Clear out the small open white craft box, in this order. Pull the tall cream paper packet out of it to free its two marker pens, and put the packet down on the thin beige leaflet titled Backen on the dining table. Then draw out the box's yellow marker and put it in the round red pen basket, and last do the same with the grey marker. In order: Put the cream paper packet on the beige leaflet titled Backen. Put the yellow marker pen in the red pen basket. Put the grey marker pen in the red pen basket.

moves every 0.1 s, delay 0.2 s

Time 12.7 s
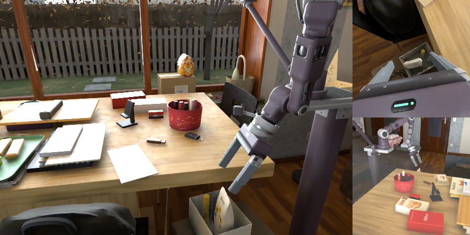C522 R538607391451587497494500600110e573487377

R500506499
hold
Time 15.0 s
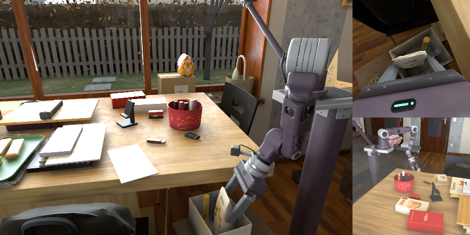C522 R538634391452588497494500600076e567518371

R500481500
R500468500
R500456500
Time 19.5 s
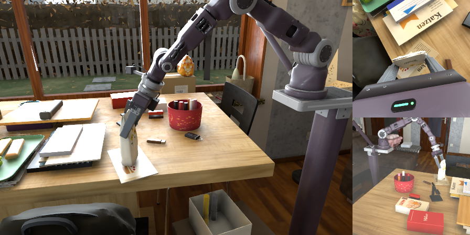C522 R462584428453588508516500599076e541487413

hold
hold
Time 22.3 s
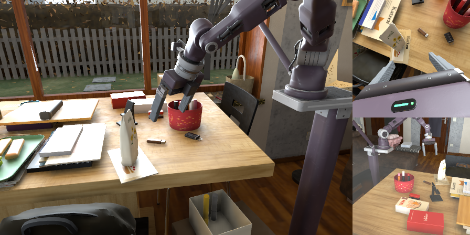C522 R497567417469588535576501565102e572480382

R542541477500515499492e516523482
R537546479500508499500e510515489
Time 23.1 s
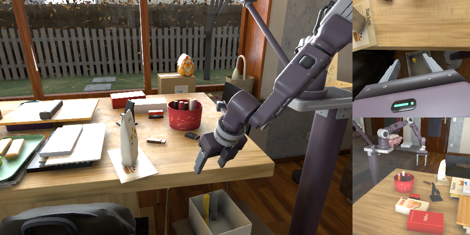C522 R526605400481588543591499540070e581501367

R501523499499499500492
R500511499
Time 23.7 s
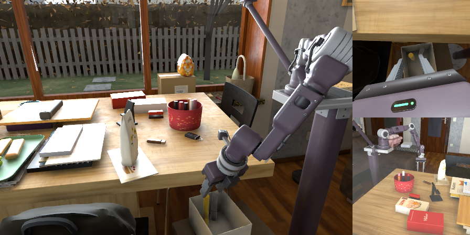C522 R528623399481589542591500542046e579515365

R500501500
R498507503
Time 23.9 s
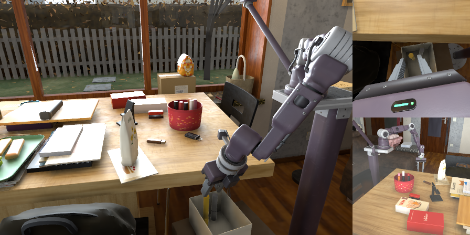C522 R528623399481589542591500542038e579515365

R497514507
R496519509
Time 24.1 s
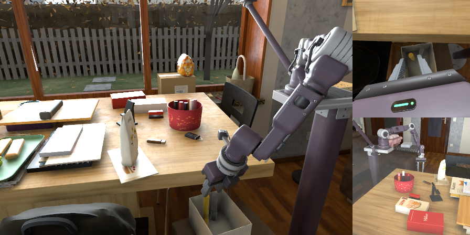C522 R528623399481589542591500542038e579515365

R496520509
R496517508
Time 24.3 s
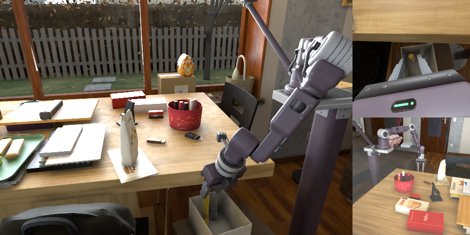C522 R527625400481589542591500542038e578518366

R497513506
R498507503
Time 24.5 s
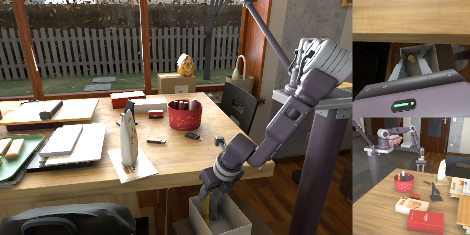C522 R526630403481589542591500542038e576522366

hold
R500500500
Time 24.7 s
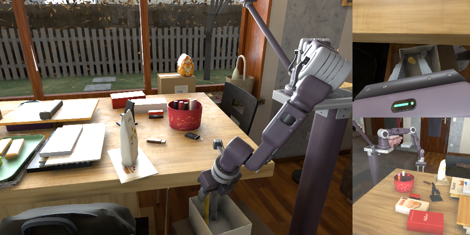C522 R525633404481589542591500542038e575524367

R500500500500500500462
hold
hold
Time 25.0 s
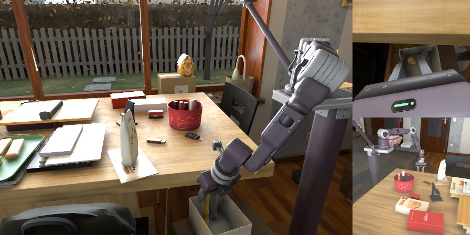C522 R525634404481589542591500542038e574525367

hold
hold
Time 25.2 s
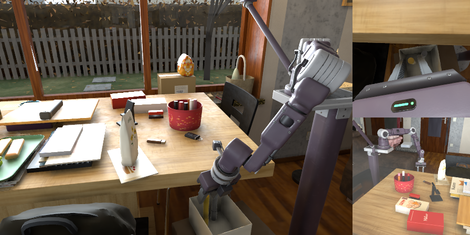C522 R525634404481589542591500542033e574525367

hold
hold
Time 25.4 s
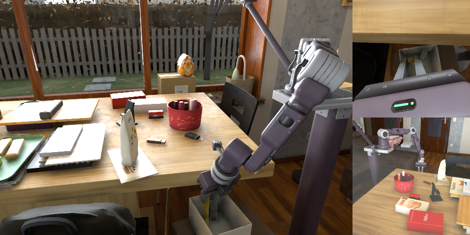C522 R525634404481589542591500542020e574525367

hold
R500491500
R500481500
R500468500
R500457500
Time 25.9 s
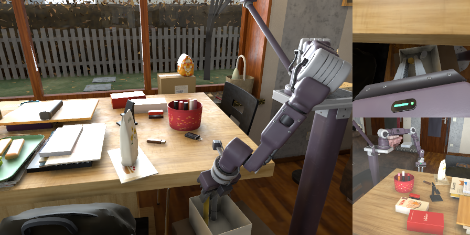C522 R525633404481589542591500542020e575524367

R500449500
R500446500
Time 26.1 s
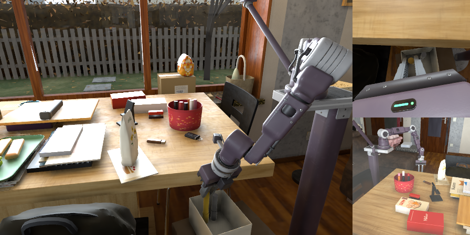C522 R525626404480589541591500542020e575517367

R500445500
R498445500
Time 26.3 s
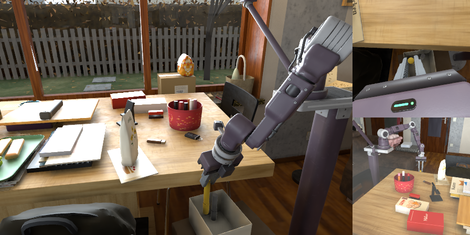C522 R525618404480589541591501542020e577508367

R494445498501499500500e508456516
R490446496501498500500e504456521
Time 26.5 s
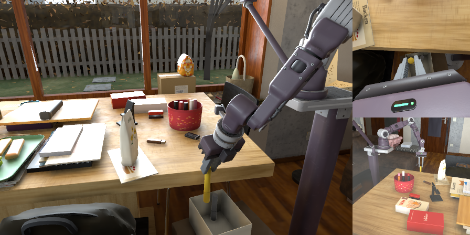C522 R525603404480589541591501542020e579497369

R484447497501497500500
R480448500501496500500
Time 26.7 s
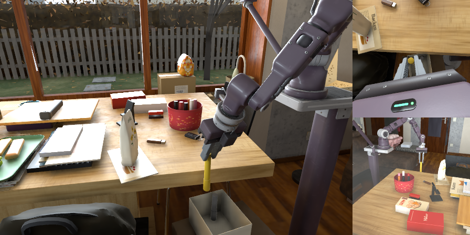C522 R524592403480589541590500543020e581488373

R478449506501495500500
R478451513500495500500
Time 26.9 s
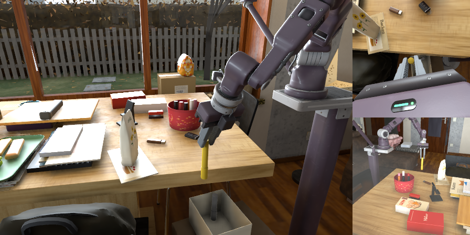C522 R521580403479589541589500545020e581479378

R478456522500496500500
R477460531501496501500
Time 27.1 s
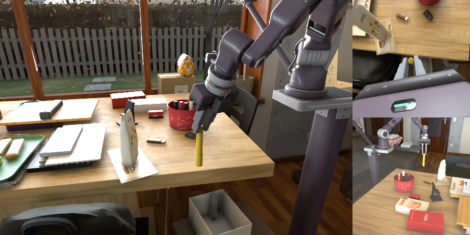C522 R517569404478589540588500548020e581473383

R479466538501495501500
R481471544501495500500
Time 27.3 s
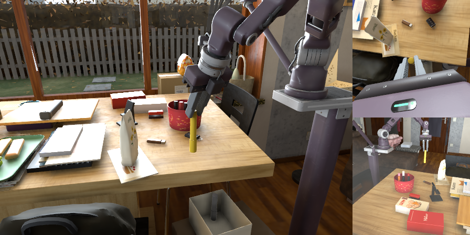C522 R512559408477589539586500551020e580467389

R483477548501496500500
R484481550501496501500
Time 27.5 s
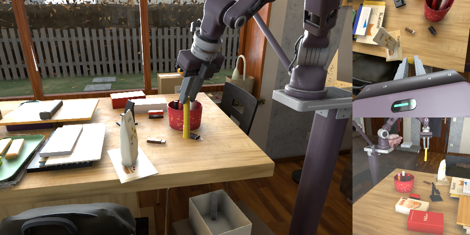C522 R508552416475589538584500554020e579462395

R487485552500496501500
R489489552500495500500
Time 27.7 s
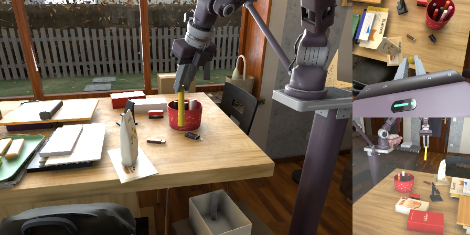C522 R504547426474589537582500557020e577459401

R492493553501495500500
R495495555501496501500
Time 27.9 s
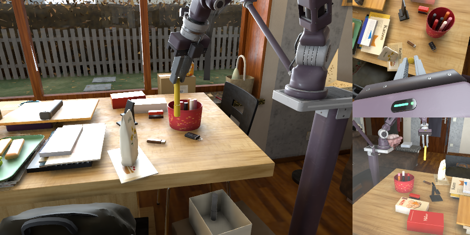C522 R501544437473589536580500560020e575456408

R497496555501496501500
R499498555501495500500
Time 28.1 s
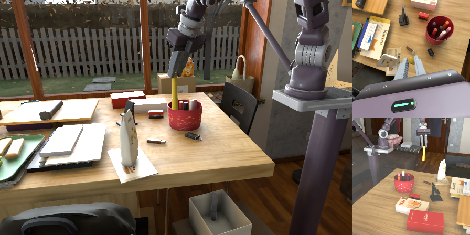C522 R500542449472589535578500563020e573454414

R502499555501495500500
R504500554500495500500
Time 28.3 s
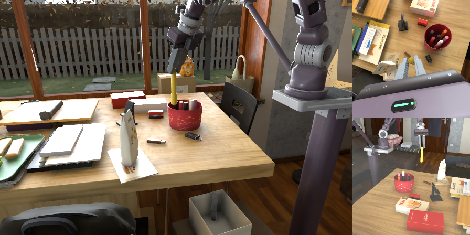C522 R499541460470589534576500565020e572452421

R505501555500495500500
R504503553500496500500
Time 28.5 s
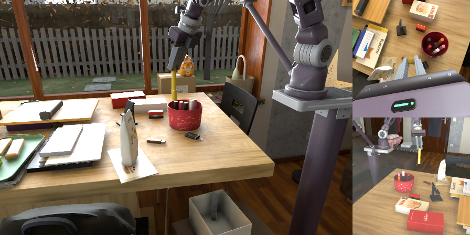C522 R500541472469589534573500568020e570451428

R501507548
R497510540501499501500
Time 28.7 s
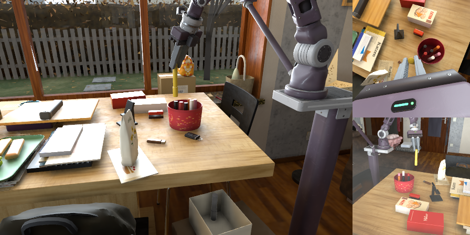C522 R501541484468589532570500571020e569451436

R496512526
R497512513
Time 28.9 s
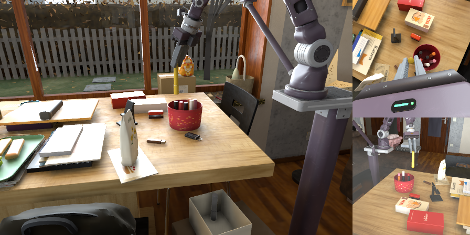C522 R501543495467589531569500572020e567451443

R498508505
hold
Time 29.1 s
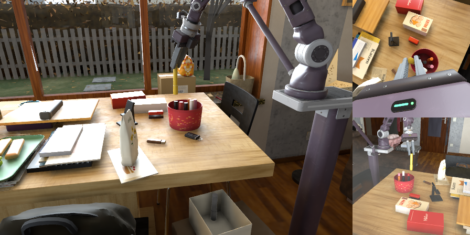C522 R500545501466589531569500573020e565453447

hold
hold
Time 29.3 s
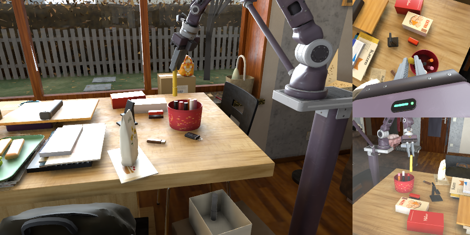C522 R500547502466589532569500573020e563454448

R501508499
R501517499
R500525500
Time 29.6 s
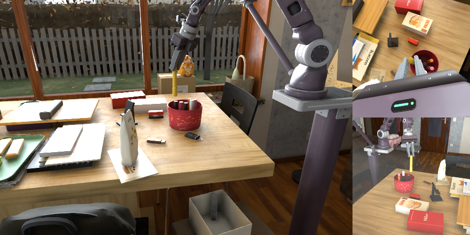C522 R500547502466589532569500573020e563454448

R500531500
R500534500
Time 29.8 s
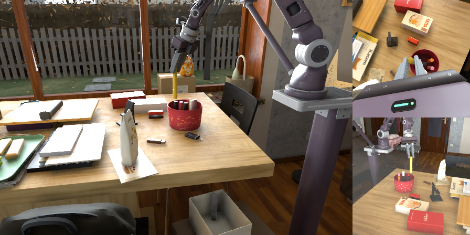C522 R500551502466589532569500573020e561455448

R500535500
R500534500
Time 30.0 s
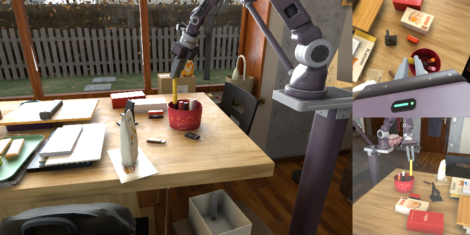C522 R500557502466589532569500573020e557458448

R501534499
R501531499
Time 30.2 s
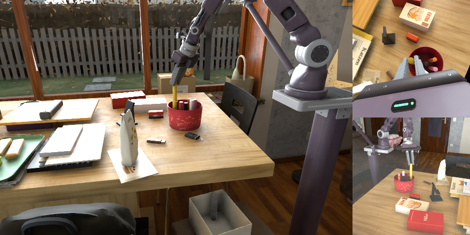C522 R500565502466589532569500573020e553462449

R500527500
R501521500
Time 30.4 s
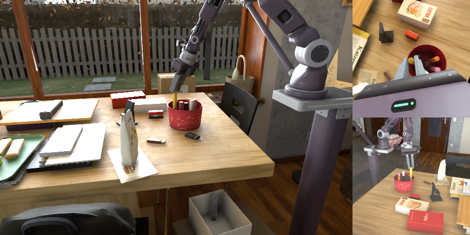C522 R500573502466589532569500572020e549467449

R501513500
R500509500
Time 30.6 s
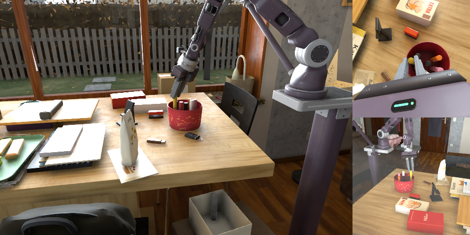C522 R500579502466589532569500573020e545471450

R500507500
R500504500
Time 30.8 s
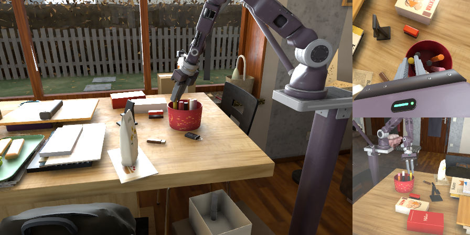C522 R500582502466589532569500573020e544473450

hold
hold
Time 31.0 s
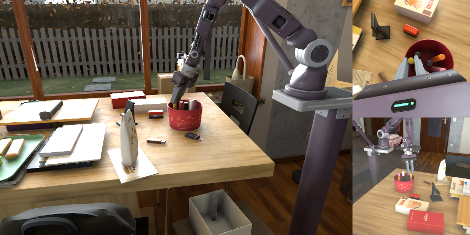C522 R500583502466589532569500573020e543474450

hold
hold
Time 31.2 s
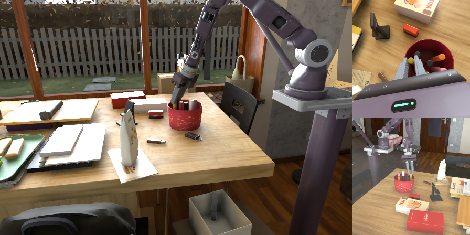C522 R500584502466589532569500573020e543474450

R500502500
R500503500
R500500500
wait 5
R500500500500500500510
R500500500500500500506
hold
hold
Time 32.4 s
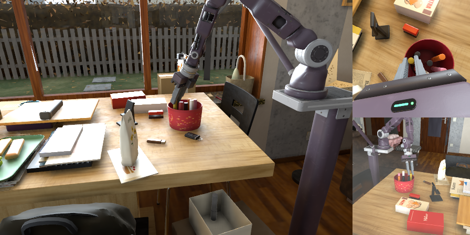C522 R500584502466589532569500573020e543474450

hold
hold
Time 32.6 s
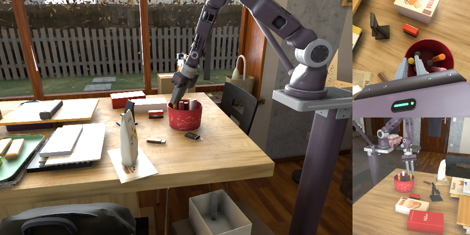C522 R500584502466589532569500573030e543474450

hold
hold
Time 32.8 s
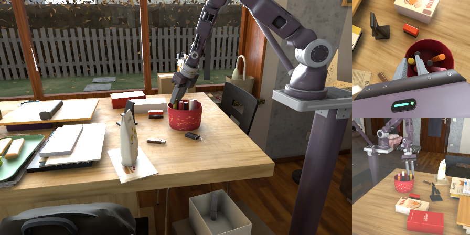C522 R500584502466589532569500573026e543474450

R500492500
R500482500
R499469499
R500461498500500499500
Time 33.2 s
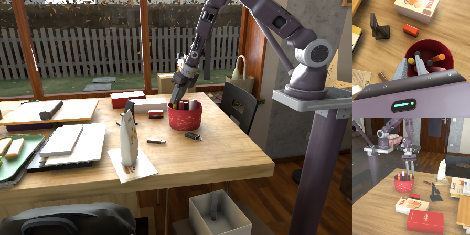C522 R500583502466589532569500573026e543473450

R505463489499501498500
R509472477497502497500
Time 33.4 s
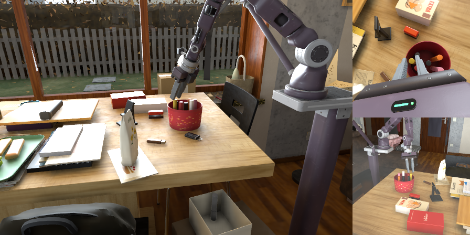C522 R500579502466589532569500573026e547469449

R514483462495505495500
R519494451493507494512
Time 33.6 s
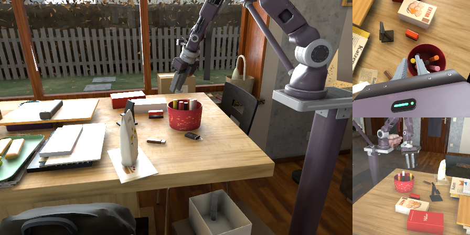C522 R501568500468589531569500572026e552463447

R521503446492509493500
R521508445492509493500
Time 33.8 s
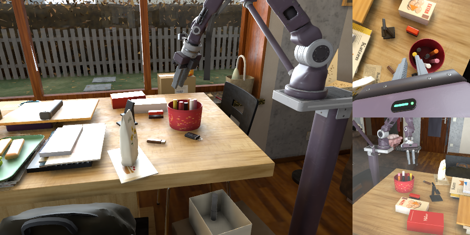C522 R504564493471591529571500570026e556460442

R520510445493509494500
R521510446494509495500
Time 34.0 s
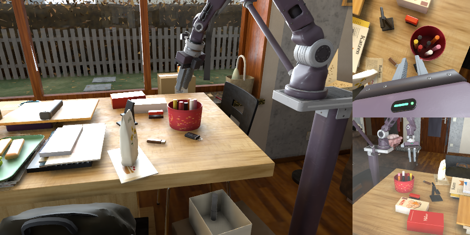C522 R507564484475593527574501567026e558458436

R520510446495510496500
R520510446497510497500
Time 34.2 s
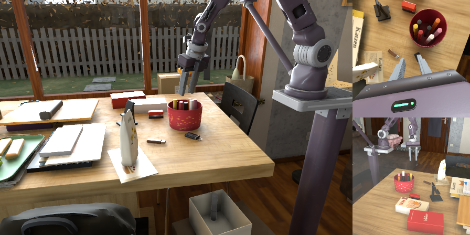C522 R511565473481595523578500562038e560458429

R520512446498509499500
R520514448499509500500
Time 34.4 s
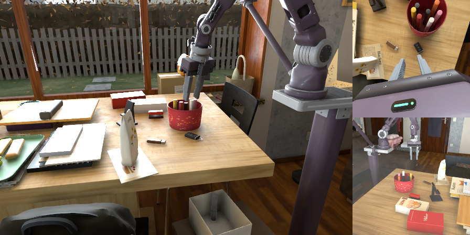C522 R516568459486597521584500555038e562458422

R518516449501509500500
R518520450502510501500
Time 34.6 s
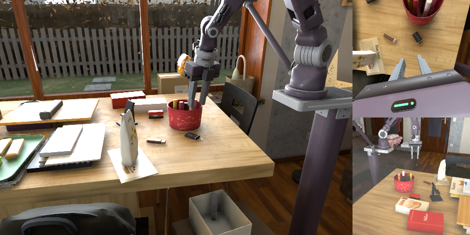C522 R520570447488597521587500549038e565459413

R517524454504509502500
R516529457506509502500
